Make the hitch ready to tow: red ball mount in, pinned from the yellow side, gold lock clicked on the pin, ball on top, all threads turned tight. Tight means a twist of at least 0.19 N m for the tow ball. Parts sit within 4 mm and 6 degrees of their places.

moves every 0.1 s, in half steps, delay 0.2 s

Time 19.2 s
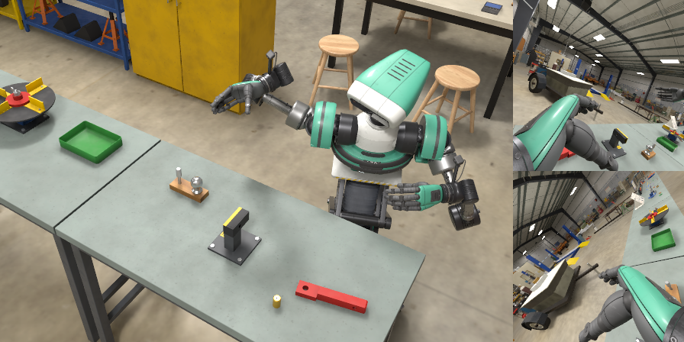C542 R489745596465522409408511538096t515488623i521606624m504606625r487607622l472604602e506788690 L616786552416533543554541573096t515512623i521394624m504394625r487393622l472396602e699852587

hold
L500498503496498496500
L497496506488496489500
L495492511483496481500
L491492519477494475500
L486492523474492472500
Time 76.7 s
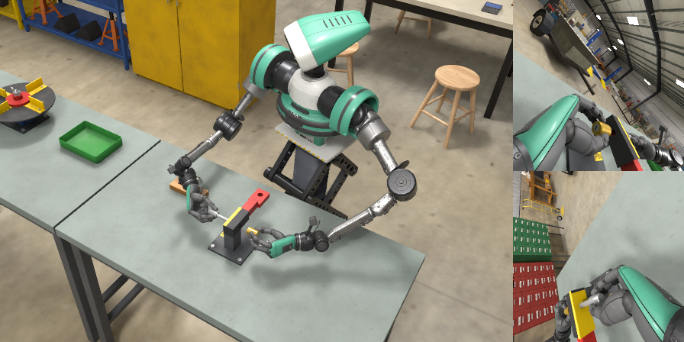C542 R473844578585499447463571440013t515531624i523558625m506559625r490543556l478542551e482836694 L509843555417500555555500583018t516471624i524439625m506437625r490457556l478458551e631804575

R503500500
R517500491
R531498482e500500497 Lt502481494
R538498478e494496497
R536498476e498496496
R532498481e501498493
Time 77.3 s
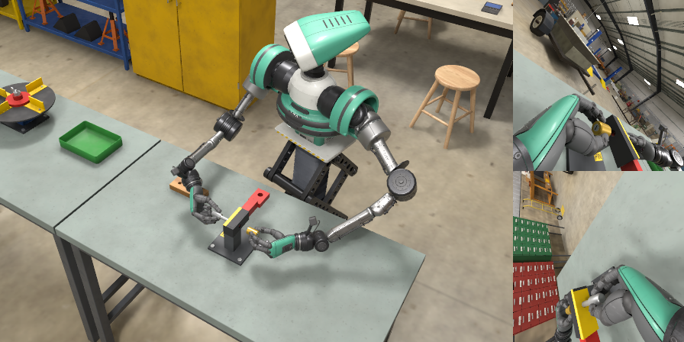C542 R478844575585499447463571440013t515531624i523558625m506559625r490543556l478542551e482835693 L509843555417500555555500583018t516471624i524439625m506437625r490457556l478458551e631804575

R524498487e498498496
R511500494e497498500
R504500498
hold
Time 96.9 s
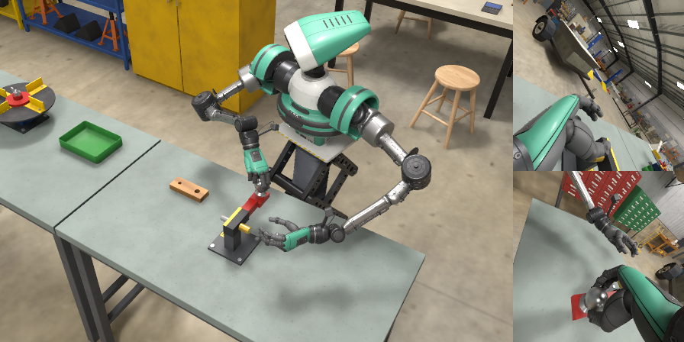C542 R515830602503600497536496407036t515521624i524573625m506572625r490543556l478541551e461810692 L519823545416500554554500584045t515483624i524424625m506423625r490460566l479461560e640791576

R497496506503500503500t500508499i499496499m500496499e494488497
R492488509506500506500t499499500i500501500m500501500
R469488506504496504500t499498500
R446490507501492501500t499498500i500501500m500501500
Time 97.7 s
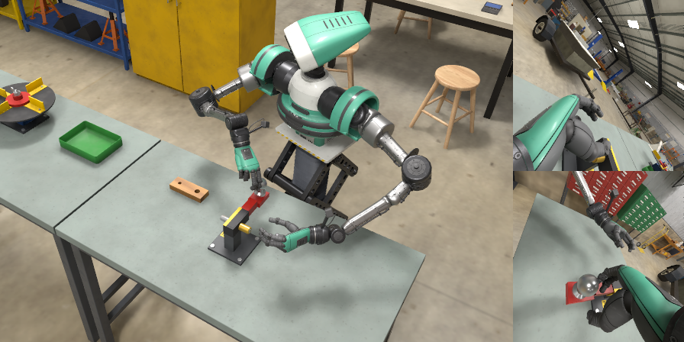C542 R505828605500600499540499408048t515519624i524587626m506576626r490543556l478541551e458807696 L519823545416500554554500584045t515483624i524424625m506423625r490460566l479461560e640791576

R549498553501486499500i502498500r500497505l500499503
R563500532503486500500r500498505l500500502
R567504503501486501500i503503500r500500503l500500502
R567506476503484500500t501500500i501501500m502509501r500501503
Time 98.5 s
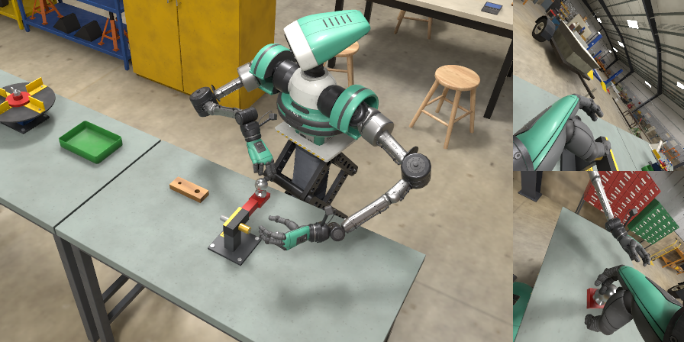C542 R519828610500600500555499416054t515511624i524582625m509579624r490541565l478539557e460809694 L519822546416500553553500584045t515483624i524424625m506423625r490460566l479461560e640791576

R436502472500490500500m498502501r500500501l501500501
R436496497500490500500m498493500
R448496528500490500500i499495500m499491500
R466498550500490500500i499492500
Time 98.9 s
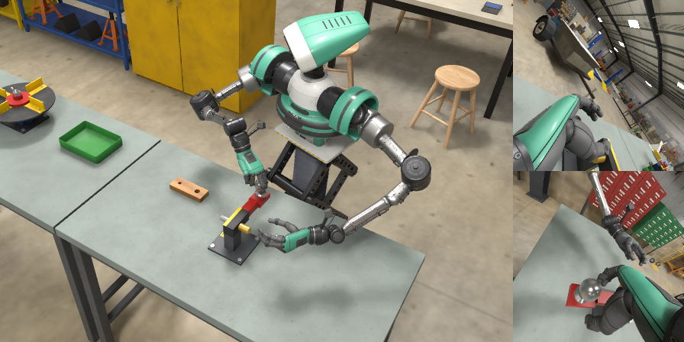C542 R507829601500600500560500420062t515511624i524588625m507589626r490540566l479539559e459807692 L518823545416500554554500584045t515483624i524424625m506423625r490460566l479461560e640791576

R497498561500488500500i501490500m500497500
R527500559500488500500i502492500
R551502548500486500500m500499500e496502518
R562502531501486499500i503501500e501500499
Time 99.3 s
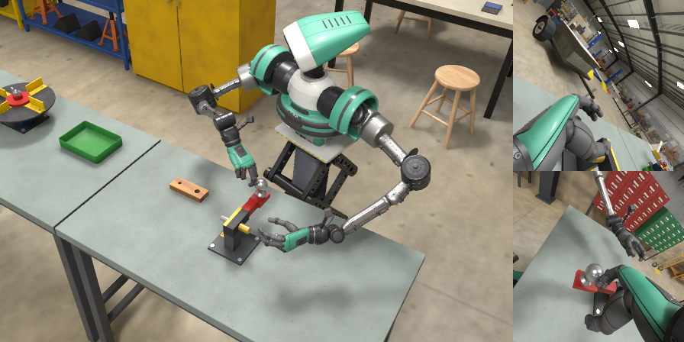C542 R503828611500600499564500424053t515511624i522577625m506582625r490540566l479539559e457808702 L518823545416500554554500584045t515483624i524424625m506423625r490460566l479461560e639791576

R571504501503486500500i501503500m502506501
R569504469503486500500i501504500m502515502
R537506441501486501500m502522503
R498506426501488501500i500502500m501521502
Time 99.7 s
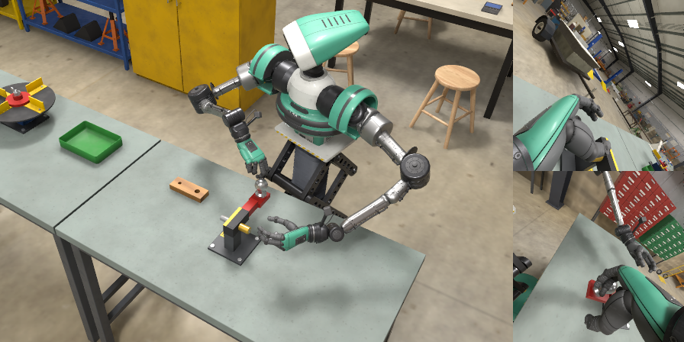C542 R515828614501600499570499429048t516511624i524580625m507569623r490540566l479539559e458808698 L518822547416501554554500584045t515483624i524424625m506423625r490460566l479461560e639791576

R464504427501492501500m500516502
R452504449501492499500m498505501
R442500480500490500500m498495500
R438496507499490501500i499496500m498491499
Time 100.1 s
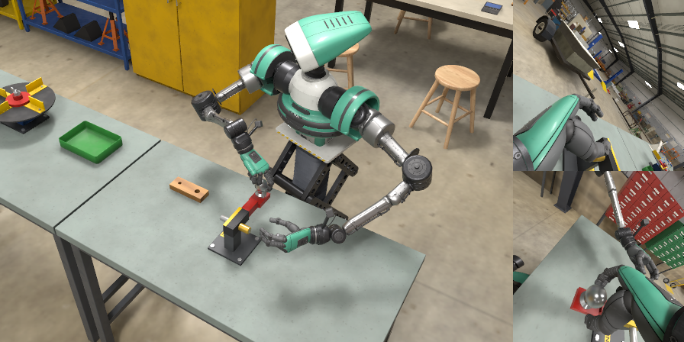C542 R511829600500600500576500435062t516511624i525585625m508591626r490540566l479539559e461807688 L519823544415500553553500585045t515483624i524424625m506423625r490460566l479461560e640791576

R453496535499490501500i499493500
R473498557500490500500i500490500m500496500
R503500566501488499500i501489500
R533500564501486499500
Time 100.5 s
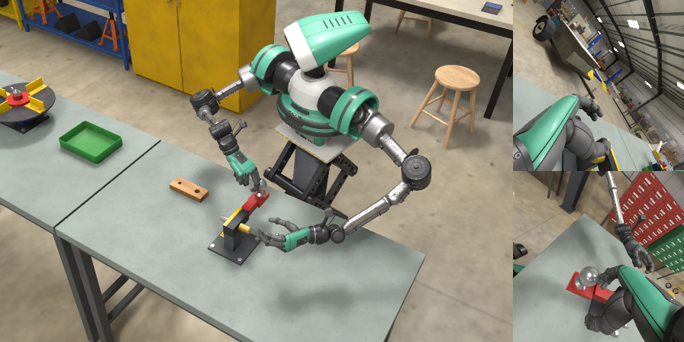C542 R500829604499600499579500439057t515511624i519584625m506583625r490540566l479539559e459807694 L518823545416500554554500584045t515483624i524424625m506423625r490460566l479461560e640791576

R555500547500486500500i503501500
R571502527503484500500i502503501m502504501
R572504491503486500500i501504501m502512502
R558504456501486501500i501504500m502519503
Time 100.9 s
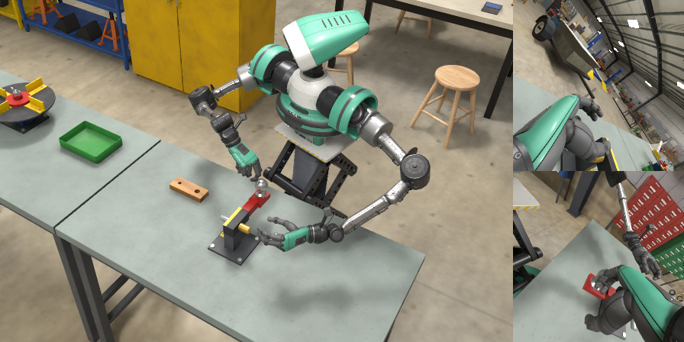C542 R507829614500600499583499445046t515511624i523578625m505567623r490540566l479539559e458808698 L518822546416501554554500584045t515483624i524424625m506423625r490460566l479461560e639791576

R527504431501488501500m500523503
R490504424501492501500m500518502
R464506436500492500500m498507500
R454500456497490500500m498498500
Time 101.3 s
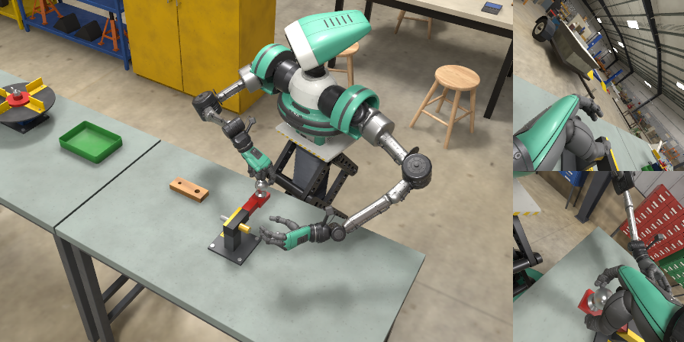C542 R514829603500600501588500452059t516511624i524583625m508589626r490540566l479539559e463808686 L519823545415500553553500585045t515483624i524424625m506423625r490460566l479461560e640791576

R443496487499490501500i499495500m498493499e496482493
R438496510499492501500i498492501m499492500
R448494511500494500500i499491501m500494500
R470490502i501490500
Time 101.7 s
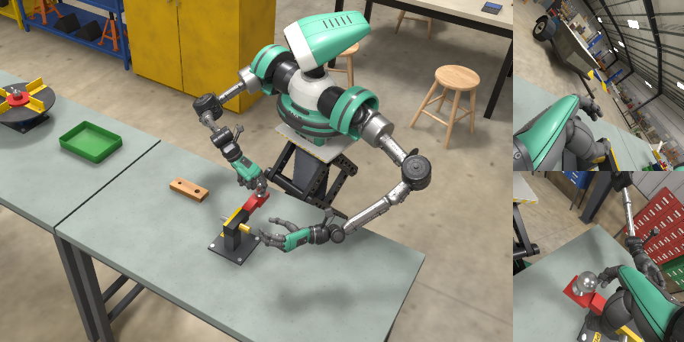C542 R503829598500600500591500458060t515511624i522588625m506585625r490540566l479539559e463805683 L519823545416500554554500584045t515483624i524424625m506423625r490460566l479461560e640791576

R515486478i501496500
R557490466i501501500
R575498488i500503500
R568506521
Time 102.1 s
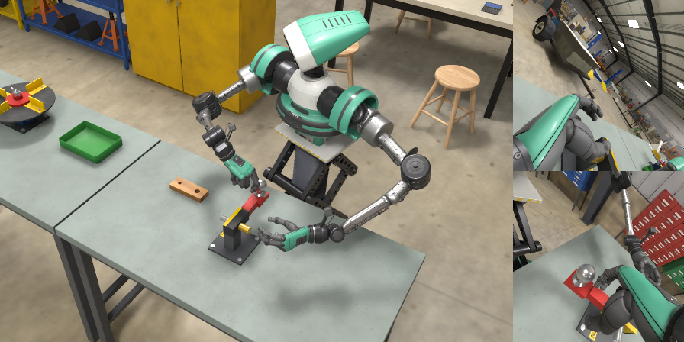C542 R504827595500600500591500460054t515511624i524579626m506582625r490540566l479539559e464803679 L518823545416500554554500584045t515483624i524424625m506423625r490460566l479461560e640791576

R546516541
R527520542i500501500
R509514525
hold
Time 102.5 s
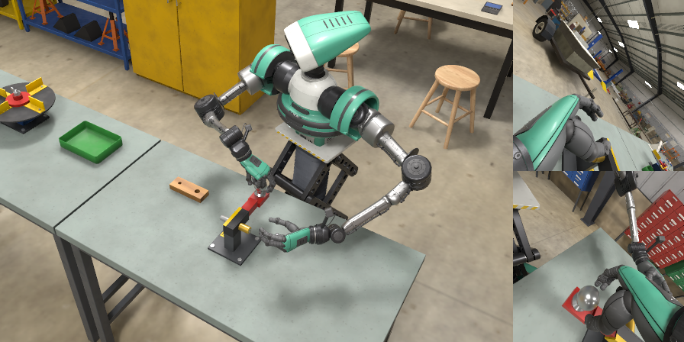C542 R515830601500600500591500459055t515511624i523581626m506582625r490540566l479539559e464807682 L519823545416500554554500584045t515483624i524424625m506423625r490460566l479461560e640791576

hold
hold
R500502500t500503501i500497500m500497500
R499504501t500509501i500492500m500491500
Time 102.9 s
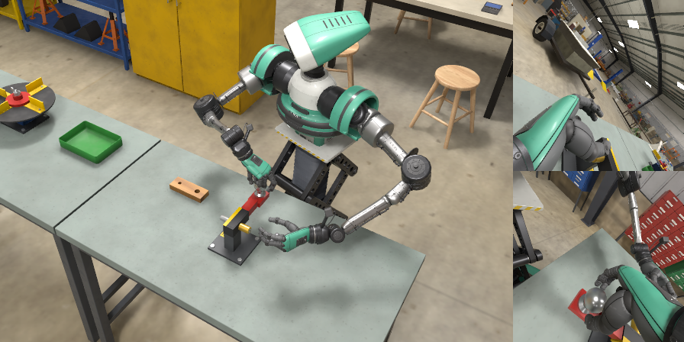C542 R515831602500600500591500459055t515511624i523582626m506582625r490540566l479539559e464808683 L519823545416500554554500584045t515483624i524424625m506423625r490460566l479461560e640791576

Rt500503500i500499500m500499500
Rt500512498i500495499m500495498r500500498l500500499
Rt499502500i500496500m500496500r499500500l500500501
Rt499499500m500495500
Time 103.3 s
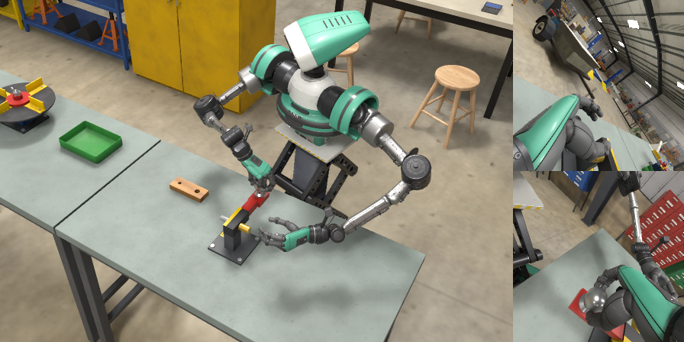C542 R515831602500600500591500459045t516517624i523578625m506577625r490540566l479539559e464808683 L518823545416500554554500584045t515483624i524424625m506423625r490460566l479461560e640791576

Ri500496500m500496501r500500501l500500501
R501500501500508500500t500509498m500498499l500500499
R500500500500544500500t501521496i499492498m500493497r500500497l500500497
R500500500499586501500t503530492i499488497m499489496r500500497l501500497
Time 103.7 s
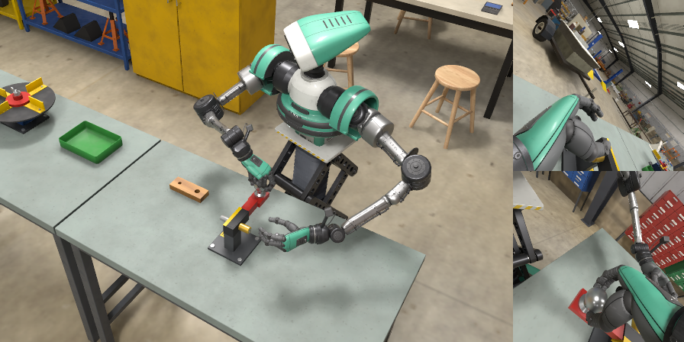C542 R515831602500600500591500458040t515517624i524573625m506573625r490540566l479539560e464808683 L519823545416500554554500584045t515483624i524424625m506423625r490460566l479461560e640791576

R501500501499608501500r500500497
R501498501499612501500t503529492i498486497m500487496r500500497l501501497
R503498500500612500500m500487496
R501498499499604499500t504527493r500500497
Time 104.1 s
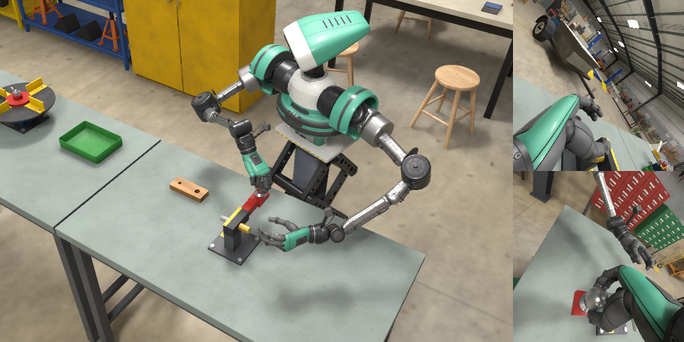C542 R515832602499600500543500410036t514521624i524572625m506572625r490540563l479539556e461809691 L518823545416500554554500584045t515483624i524424625m506423625r490460566l479461560e640791576

R501498499497568500500t507527493r500500497l500500498
R499496499499528501500t510524494i498489498m500488497l500500498
Rt513521496i498491498m500491498r500501497l500500498
Rt513517497i498493498m500493498l500501498
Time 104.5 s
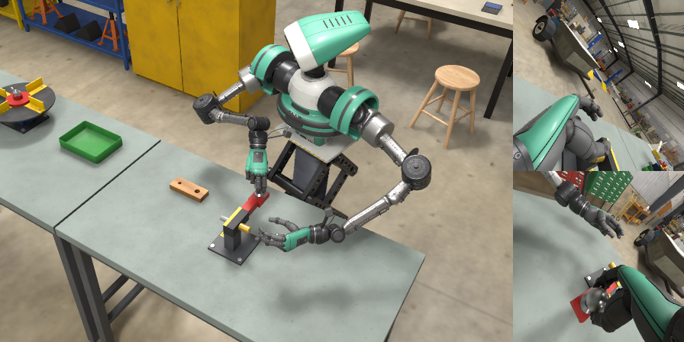C542 R516832602500600499496499400036t508521624i524571625m506572625r490540560l479540554e463811689 L519823545416500554554500584045t515483624i524424625m506423625r490460566l479461560e640791576

Rt510514498i498493499m500495499r500501498
R503498500500514500500t509519496i498490498m499492498r500501499
R503498500500540500500t509530491i498484496m499488496r500502499
R504498501500560500500t509534489i498482495m499486495l500501500
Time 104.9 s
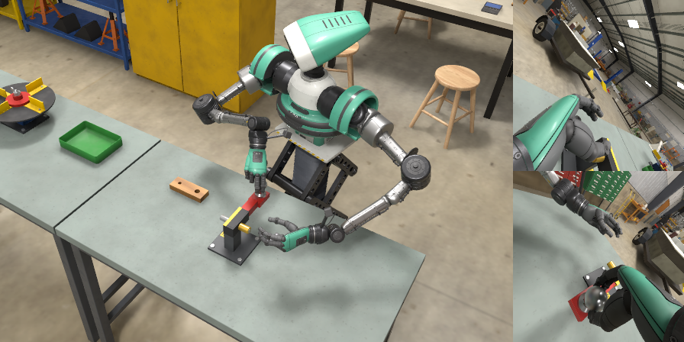C542 R515831602500600499492499400036t513520624i524572626m506571625r490541557l478541552e463811688 L518823545416500554554500584045t515483624i524424625m506423625r490460566l479461560e640791576

R506498500500568500500t510535488i497480494m500485494e530500451
R506498500501558501500t512532490m500487496
R503496500501532501500t514529491i496483496m500489496
Rt516526493i496485496m500490497r499500499l500500499
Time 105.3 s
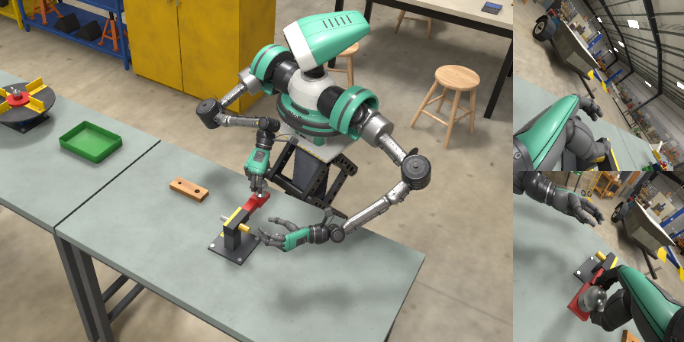C542 R515832602500600500453500412033t509522624i525572625m506569624r490543556l478542551e468811680 L518823545416500554554500584045t515483624i524424625m506423625r490460566l479461560e640791576

Rt518521495i496488497m500493498
Rt514517497i498490498m500497499
Rt506510499i499494499m500499500
Rt499501500i501499500m500501500r501500501l500500501
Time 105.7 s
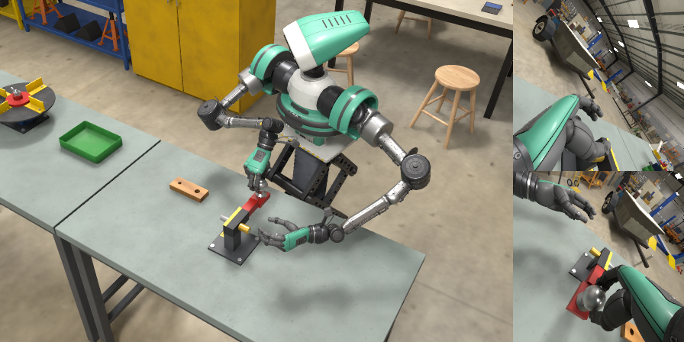C542 R514832602500600500449500414033t512522624i523572625m506567624r490543556l478542551e468811679 L518823546416500554554500584045t515483624i524424625m506423625r490460566l479461560e639791576

R508496497t498499500i501500500m500501500
Ri501501500m500502500
Rt501499500i500502500m500502500
R504498501500500500500t501498500i500503500m500502500
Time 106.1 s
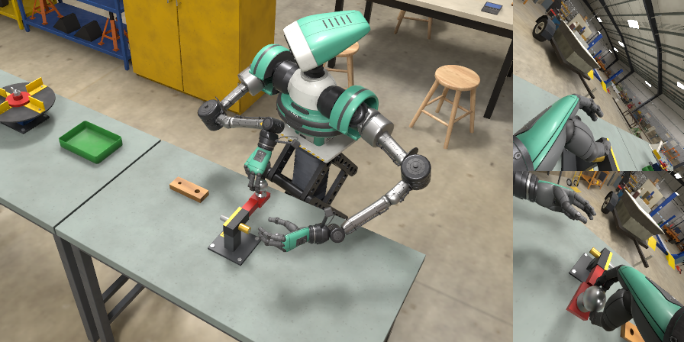C542 R515831602500600500449500414037t509519624i524574626m505570625r491543557l478542551e469811679 L518823545416500554554500584045t515483624i524424625m506423625r490460566l479461560e640791576

R503490500t504493500i500508500m500508500r499499502l500500501
R503472500t506487500i500512500m501516500l501498505
R500456500t505485500i500514500m501520500r500498506l501499503e497476483
R499448501t503491500i500508500m501512500r500500504l501498505e490458482
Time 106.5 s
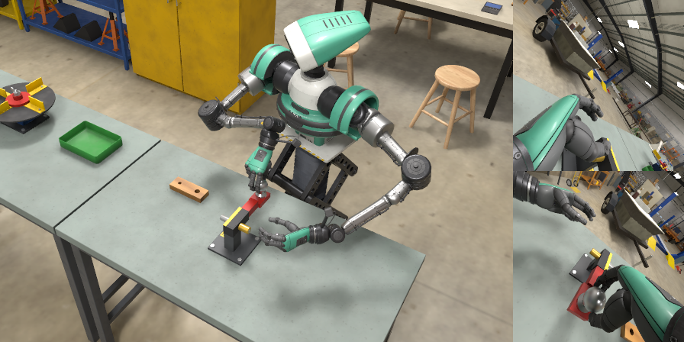C542 R515830602500600500449500414047t511515624i524579626m505575625r490542558l478542552e469811678 L519823545416500554554500584045t515483624i524424625m506423625r490460566l479461560e640791576

R504442498494498500500r500499503l501499504e483442486
R511430491483494503500m500499500r500500502e480434492
R519418485473490502500r500500502l500499502e487444493
R529408478468486502500r500500502e495456487
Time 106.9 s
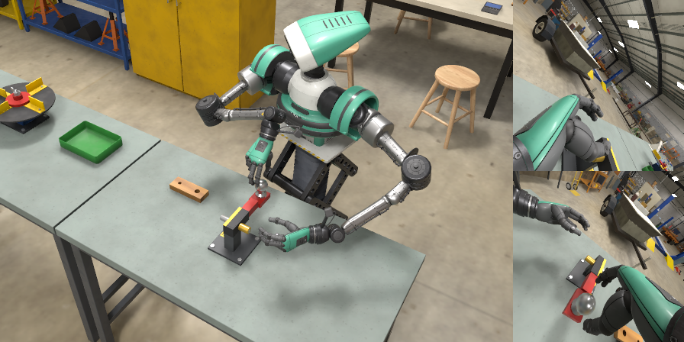C542 R516818601500600497450497414071t515504624i524589626m506590625r490541562l479540558e467803675 L518823545416500554554500584045t515483624i524424625m506423625r490460566l479461560e640791576

R535404472465486502500r500500502l500500501e497446486
R537408469465486502500e494446489
R530422474466486501500r500500502
R521452484472488501500
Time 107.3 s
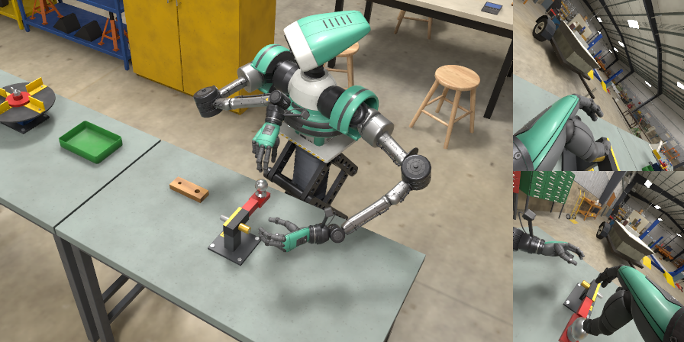C542 R523797594499596470459473413070t515504624i524589626m506589625r490541565l478539559e465788672 L519823545416500554554500584045t515483624i524424625m506423625r490460566l479461560e640791576

R510474493482492499500
R504490498490498499500
R500498500
R500502500500500500500
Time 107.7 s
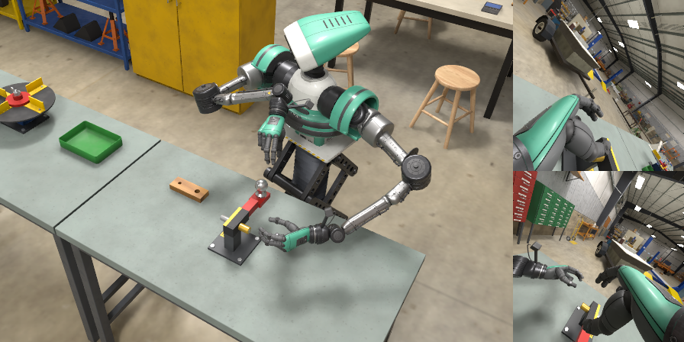C542 R526790592501591458464461415070t515504624i524589626m506589625r490541566l478539560e465787672 L519823545416500554554500584045t515483624i524424625m506423625r490460566l479461560e640791576

R500500500
hold
hold
hold
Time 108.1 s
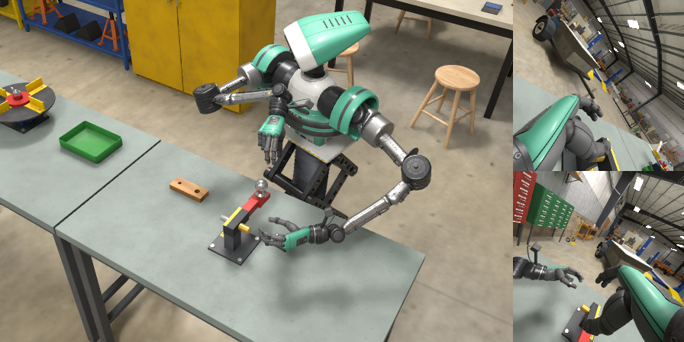C542 R526790592501590457464460416070t515504624i524589626m506589625r490541566l478539560e464788673 L519823545416500554554500584045t515483624i524424625m506423625r490460566l479461560e640791576

hold
hold
hold
hold
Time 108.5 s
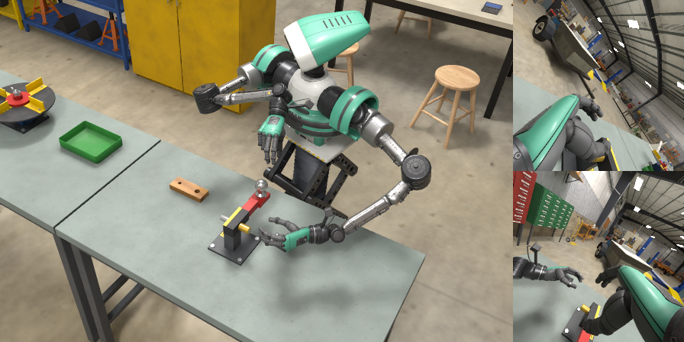C542 R526790592501590457464460416070t515504624i524589626m506589625r490541566l478539560e464788673 L519823545416500554554500584045t515483624i524424625m506423625r490460566l479461560e640791576

hold
hold
hold
hold
